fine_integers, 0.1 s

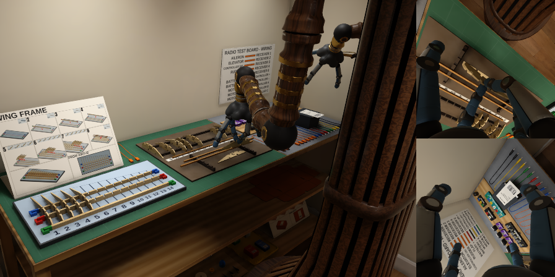R 484 -593 1093, 49 -41 -77, 12 90 -41, 195, tips 0 -110 179, 109 0 179, 0 109 179, -109 0 179. L 475 11 862, 1 0 -100, -99 14 -1, 0, tips 0 8 177, 122 0 174, 0 -8 177, -121 0 175. Base. Camera -478 1077 1483, 67 -62 -40, -66 -75 5
48412,-59262,109267,2,25417,-5952,19540,0,-10963,17891,10943,2,17897,2,10943,17897,-10945,2,17896,47479,1111,86164,-20562,23636,-75,0,0,810,17687,12154,4,17420,-46,-827,17730,-12099,21,17455,0,0,0

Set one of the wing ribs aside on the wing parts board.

48533,-59242,109222,-2,25424,-5953,19540,0,-10956,17894,10935,2,17900,2,10935,17900,-10936,3,17900,51535,1005,86880,-17810,25893,-52,0,0,-1911,15544,11615,4,17687,47,3153,14156,-11656,21,17723,1,-2,-1
